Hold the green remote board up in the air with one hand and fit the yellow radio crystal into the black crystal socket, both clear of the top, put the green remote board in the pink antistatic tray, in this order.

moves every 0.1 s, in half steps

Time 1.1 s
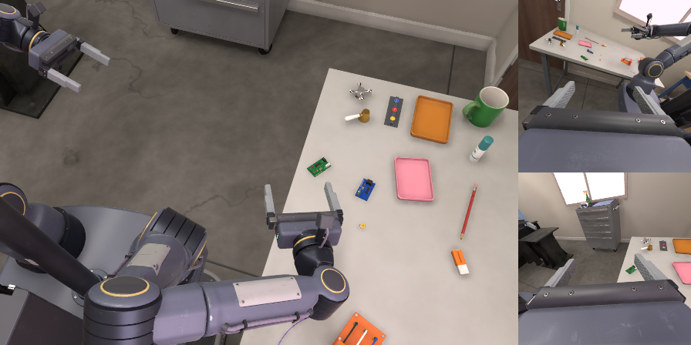C560 R516691351488526596599510509110e454642278 L401692425586532461469473409110e330635382

R498500499500500500460
R502502501500502500460
R506506500497506501460
R514514504497514503460 L499498497
R522526505495522502460
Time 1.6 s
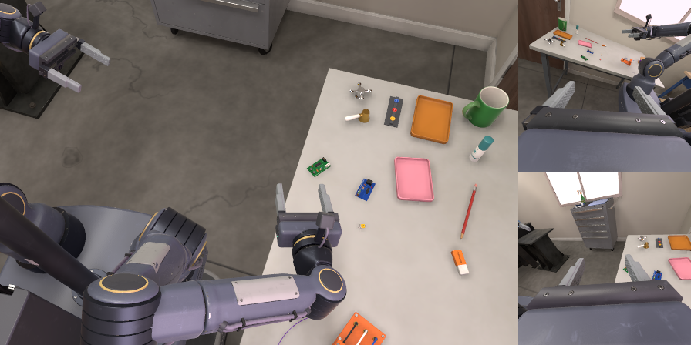C560 R518693352495527596599512502068e454641279 L401691425586532461469473409110e331635382

R529534508492528503460
R536540508490534504467
R537544509489536506500
R538544507489538506500
R538544507490538504500
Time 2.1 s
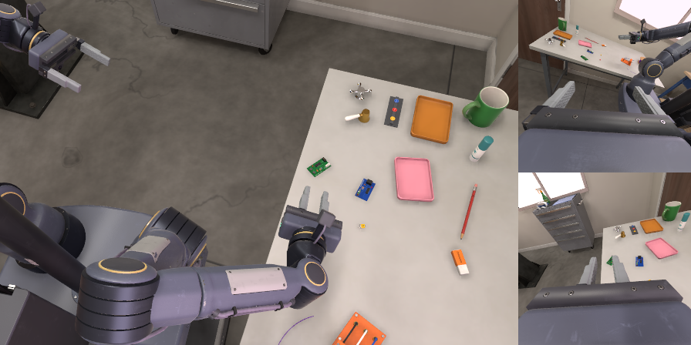C560 R527704354522536590594515471028e453638283 L401691425586532461469473409110e330635382

R538544507490538504500
R538544507490538504500
R539544506487538505500
R537542505489538506500
R540542504490538504500e531532457
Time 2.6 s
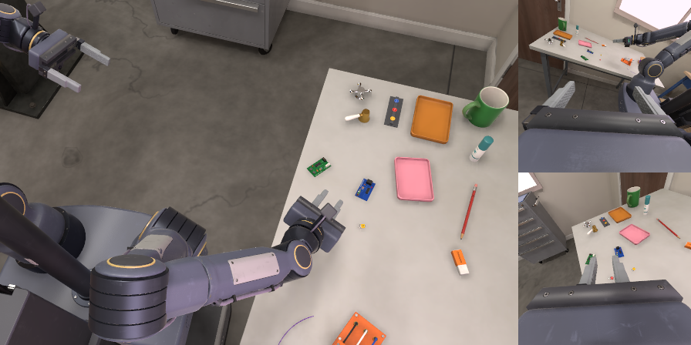C560 R537716357549546574578515439028e456638284 L401692425586532461469473409110e330635382

R534534501490534502500e539578403
R523530501492526503500e549636362
R515528500493520506500e567678361
R515528500493520506500e573650414
R523532501491526505500
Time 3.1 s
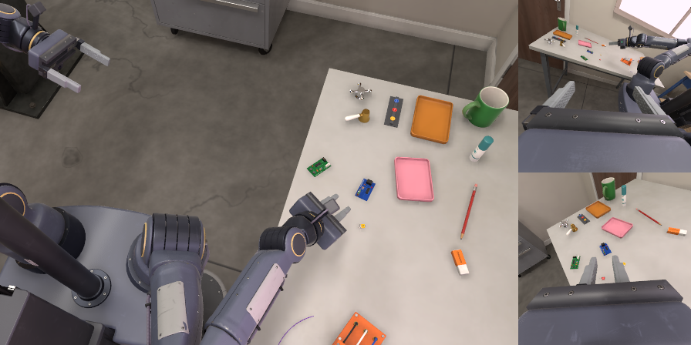C560 R543724357561553559563513423028e471670256 L401691425586532461469473409110e330635382

R531538504490534504500
R535542504488538503500
R536544502488540503500
R534542501490538504500
R533542503489538506500 L498500499
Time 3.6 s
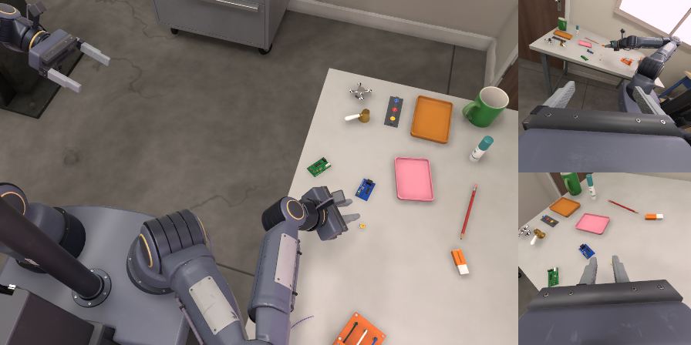C560 R551734358573559534537507408028e496680263 L401691425586532461469473409110e330635382

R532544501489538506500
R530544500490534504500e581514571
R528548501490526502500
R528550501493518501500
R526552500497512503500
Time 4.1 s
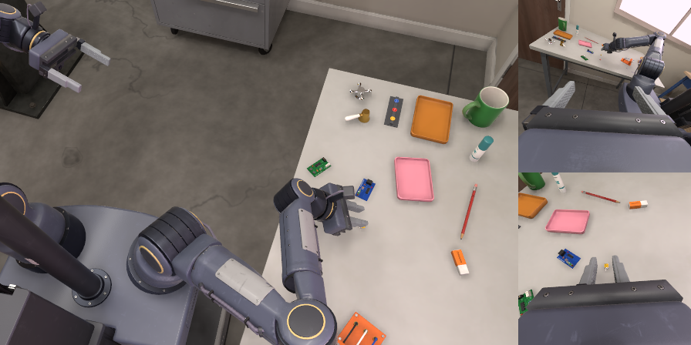C560 R560747359577564509512500401028e516684280 L401692425586532461469473409110e330635382

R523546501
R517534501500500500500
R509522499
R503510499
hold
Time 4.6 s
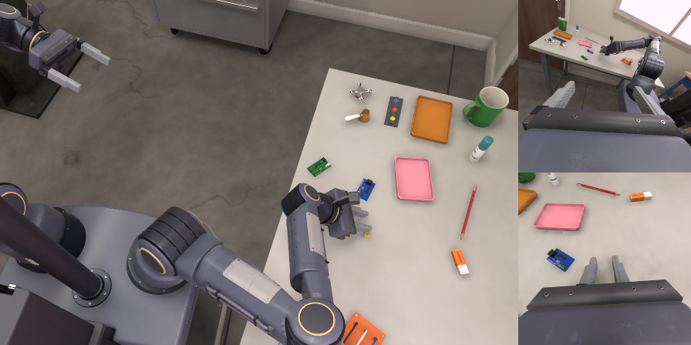C560 R564755359576564508510500400028e520691281 L401692425586532461469473409110e330635382

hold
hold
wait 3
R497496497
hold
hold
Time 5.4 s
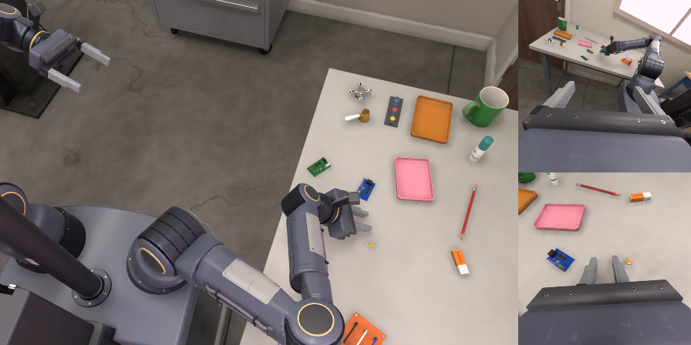C560 R564755359576564508510500400028e519690281 L401692425586532461469473409110e330635382

hold
R500496496500504500500
R502492490500508500500
R506488481500516500500
R509486469500522500500
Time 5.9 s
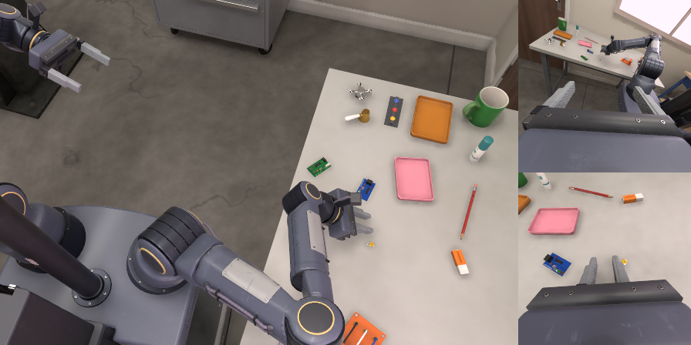C560 R565754356576564501502500400028e520690282 L401692425586532461469473409110e330635382

R511490463500528500500
R512494457500530500500
R510504461500530500500
R510510465501526498500
R506510476500518500500
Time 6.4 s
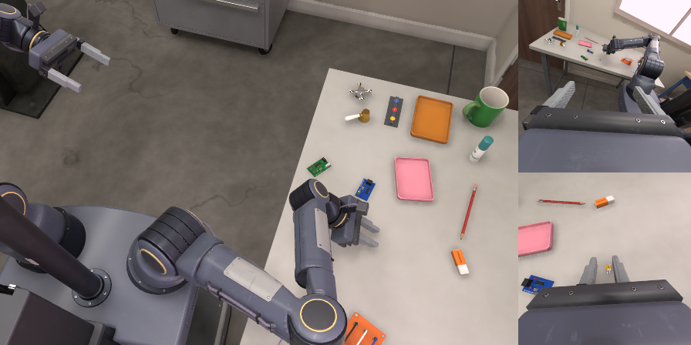C560 R568754347575564483478500402028e521690283 L401692425586532461469473409110e330635382

R503506484500512500500
hold
R500500496
hold
hold
hold
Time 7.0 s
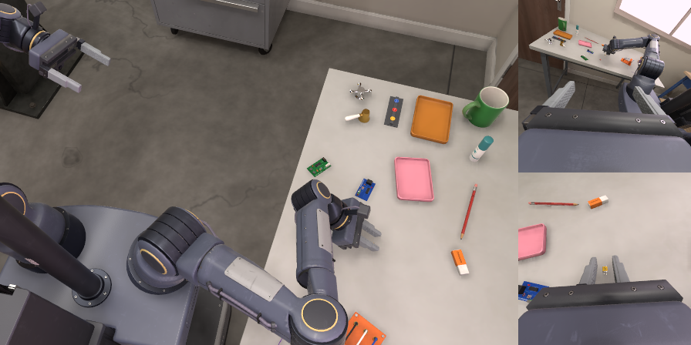C560 R569755346574564480474500403028e521691283 L401692425586532461469473409110e330635382

R498502499500500500495
R498506499
R498512499500502500500
R498516499
R498516499
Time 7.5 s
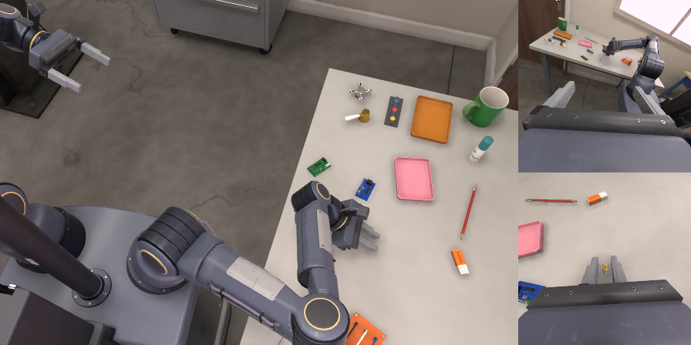C560 R568758346574564480473500404023e522693284 L401692425586532461469473409110e330635382

R498514499
R498508499
R498504499
hold
hold
hold
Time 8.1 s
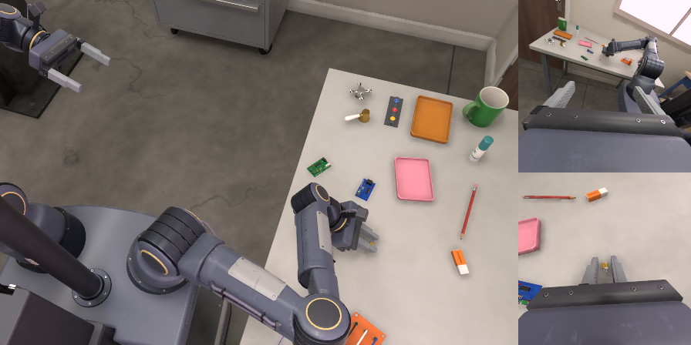C560 R568760346574564480473500404023e523695284 L401692425586532461469473409110e330635382

R499502497
hold
R498502499
hold
hold
R498502499500500500497
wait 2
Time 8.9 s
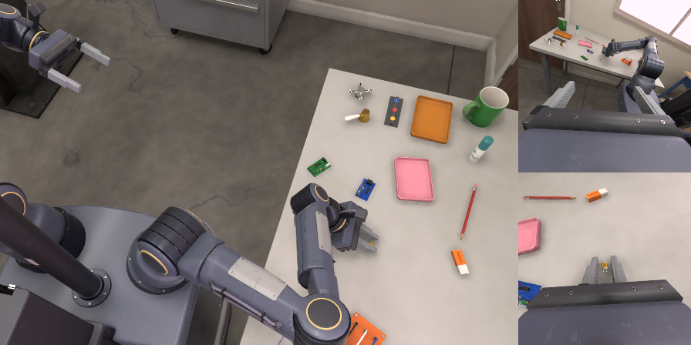C560 R568761346574564480473500404023e523696284 L401692425586532461469473409110e330635382

R498502499499500502496
hold
R499502497500500500497
hold
hold
hold
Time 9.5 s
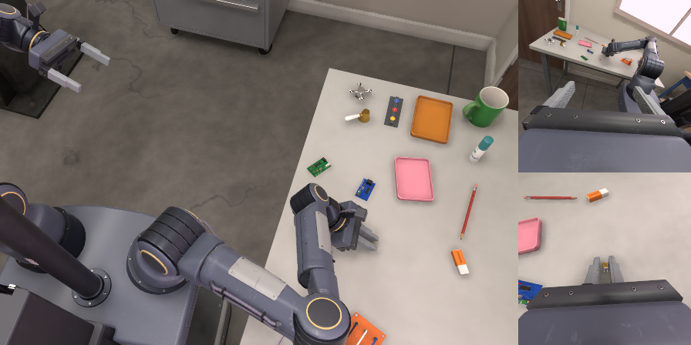C560 R568761346575564480474500403016e523696285 L401692425586532461469473409110e330635382

R499502497499500502497
hold
R500502496499502502497
hold
R498502495500500500497
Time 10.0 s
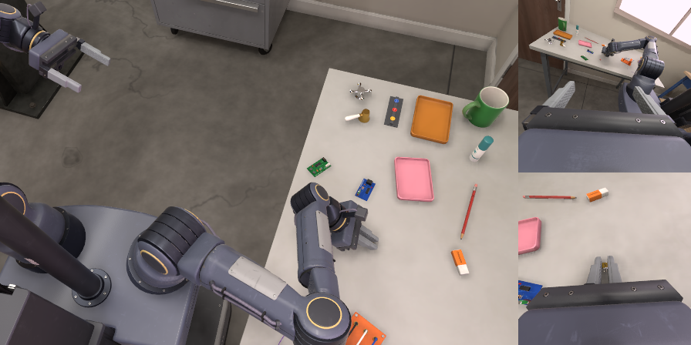C560 R568761346574564480474500404011e523696285 L401692425586532461469473409110e330635382

R500502496500500500500
hold
hold
R499494497
R497486497
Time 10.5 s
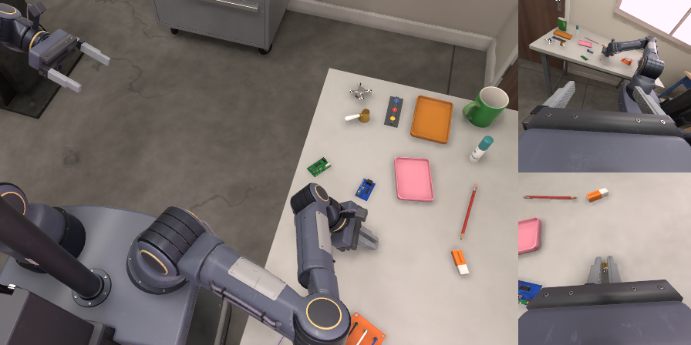C560 R568761346574564480474500404010e523695284 L401692425586532461469473409110e330635382

R492470499
R480462502500498500500
R458462506500494500500
R438470508500492500500
R414482514500488500500
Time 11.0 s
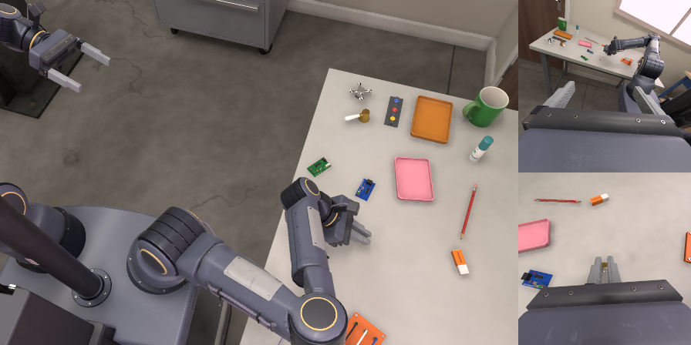C560 R561753347575564482477500403010e521690284 L401692425586532461469473409110e330635382

R400494516500488500500
R395500517500486500500
R398502516500486500500e523496544
R415510512500490500500e526478561
R437520510500494500500e528476566
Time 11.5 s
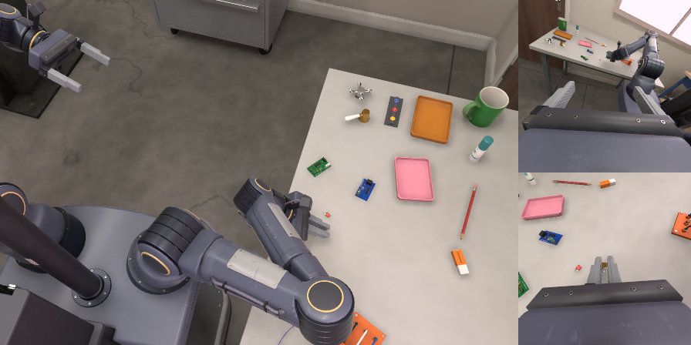C560 R536753351576564491489500401010e525687292 L401692425586532461469473409110e330635382

R461530505499496502500e523498553
R482532501
R494528500
R498522499
R498512499
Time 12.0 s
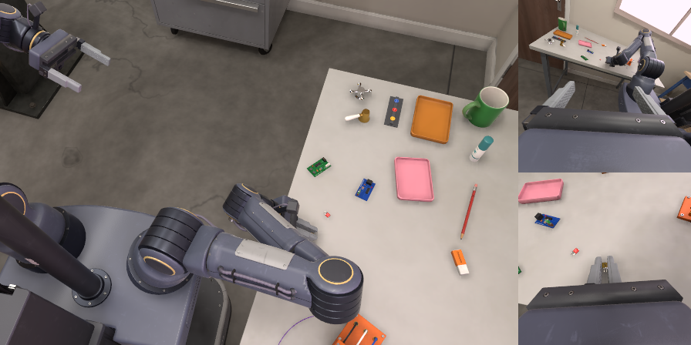C560 R531759352576564492490499400010e530691300 L401692425586532461469473409110e330635382

R499506497
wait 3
R499500497
R499498497500500500516
hold
hold
R498498499
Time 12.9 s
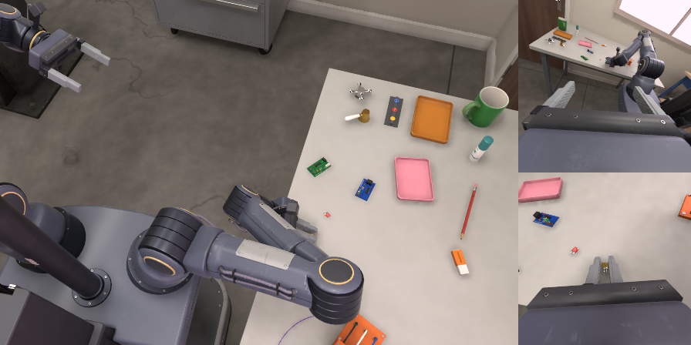C560 R531760352576564492490500400021e530691300 L401692425586532461469473409110e330635382

hold
hold
hold
R498490499
R498478499
R499464497
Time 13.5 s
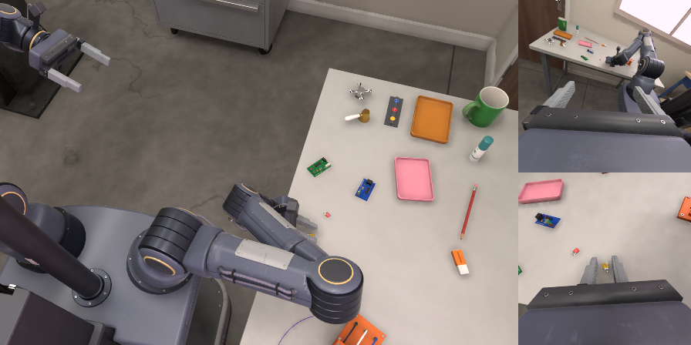C560 R531758352576564492490500400026e529690300 L401692425586532461469473409110e330635382

R499456497e478436495
R498460499e477428503
R498470499e479442504
R498486499e489472500
R499494497
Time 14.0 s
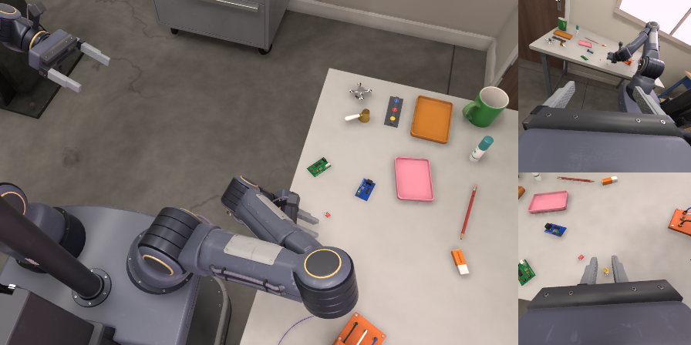C560 R531750352576564492490499400026e524676299 L401692425586532461469473409110e330636382

hold
hold
hold
R500498504499498502530
R503498514500494506500 L499500497500500500460
R504496528496490514500 L508502492502500501460
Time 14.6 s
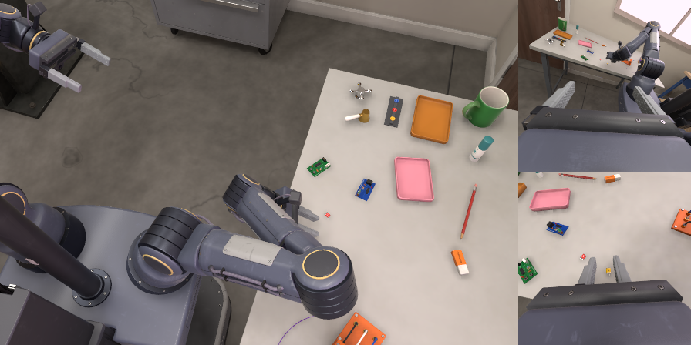C560 R531750354574567494493499400039e524675299 L401692425586532461469473409110e330635382

R507496540494486519500 L519508486502500501460
R509494551494482524500 L541516474504498502500
R508494558494478526500 L559524464505496504460
R509492560495478528500 L574530453507496505460
R509492560495478528500 L582534450507496505461
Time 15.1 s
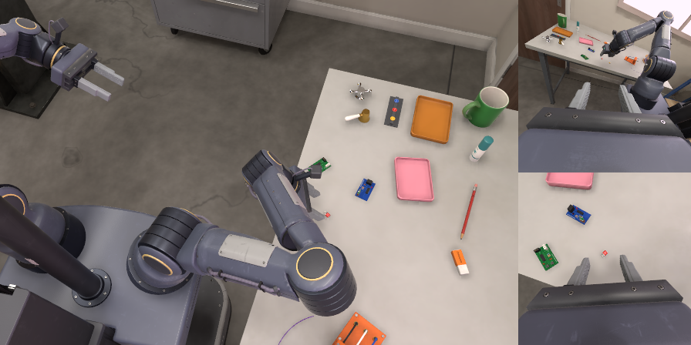C560 R534749369558581501511493401056e522672299 L415698417586536464472476407046e332634380

R508492562492478529500e513510514 L591536445508496508500
R507492561492476529500e519518523 L590536447508496508500
R507492560492476529500e521522526 L591538445508496506500
R507492560495478528500 L589538444507496505500
R507492560493478527500 L588536446506496507500
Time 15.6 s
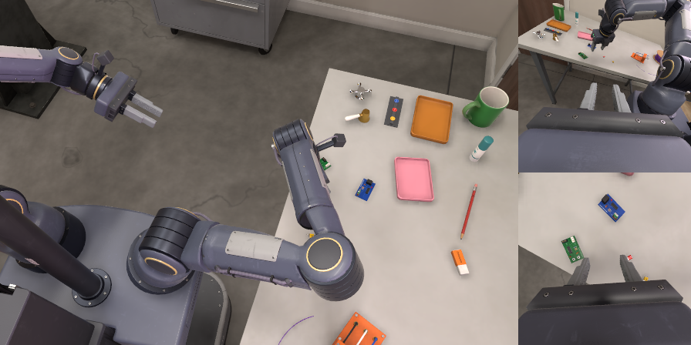C560 R536747383537593504531492405056e527676306 L437707405585542469475480405028e340633383

R507490560493478527500 L588536446508496508500
R506490557493478527500 L587536448508496506500
R506490557493478527500 L588538446508496506500
R507492555493478527500 L591538445507496505500
R505498550494482526500 L588536446507496505500
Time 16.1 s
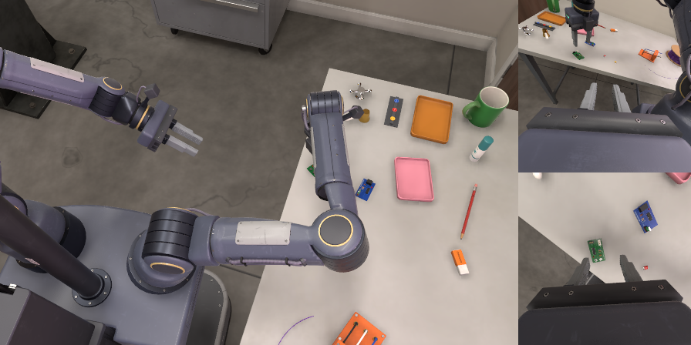C560 R539746400509600502552497415056e532683319 L463718389583550475480485403028e355636390

R503510540496484520500 L590536447508494506500
R502524527497488512500 L589534449508494506500e581530525
R501536513500494506500 L581530452507496505500e579532518
R498540504 L567526459505498504500e574522501
R498530499500500500500 L547518470504498502500e560508486
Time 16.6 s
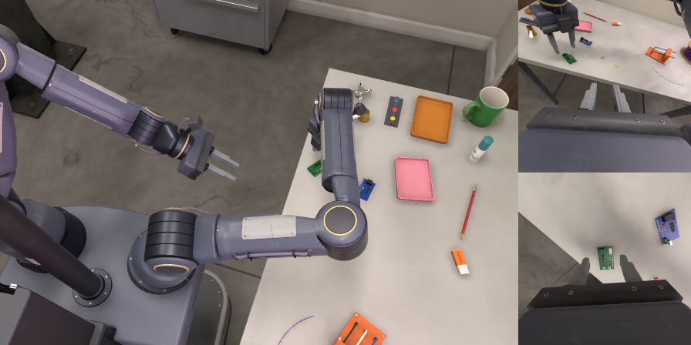C560 R539754406500600500558500419056e535691327 L483727377581555480483489402028e375643395

R496518498 L529510482e541500480
R498508499 L513502490503498499500e523498486
Le509500495
L498498499
hold
hold
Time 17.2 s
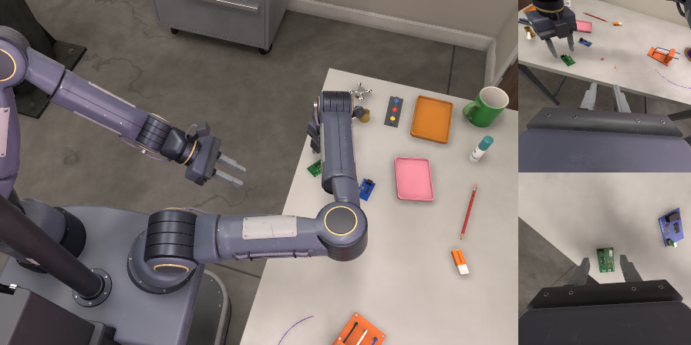C560 R540756405500600500558500419056e535692327 L486728376581555482484491402028e380643392

hold
hold
hold
L495496496
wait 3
R496502498500500500497
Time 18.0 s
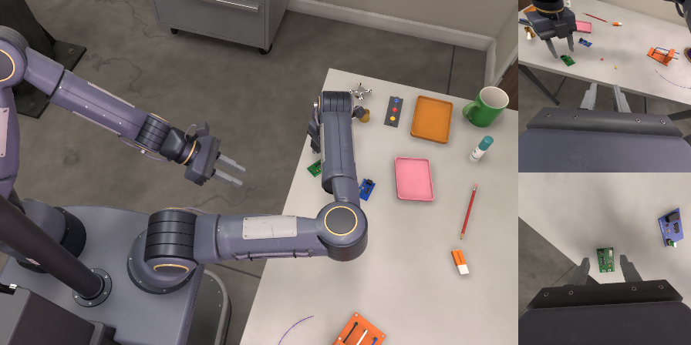C560 R540756405500600500558500419056e535692327 L486727376581555482484491402028e380642392

R497510497
R497520497
R496526494500498500500
R495524496
R497520497
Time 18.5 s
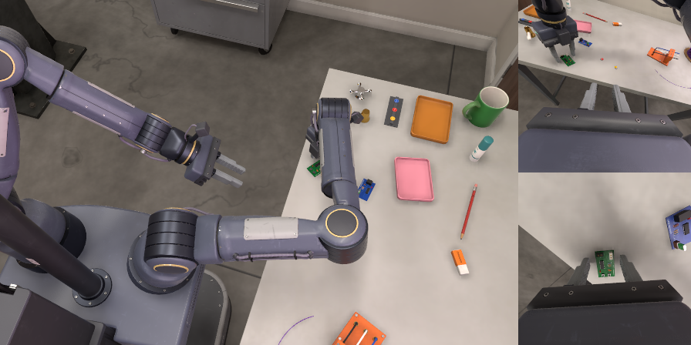C560 R539761405500600499559500419056e536695327 L486727376581555482484491402028e380642392

R499512497502500501496
R499508497
R499504497500500500497
hold
hold
hold
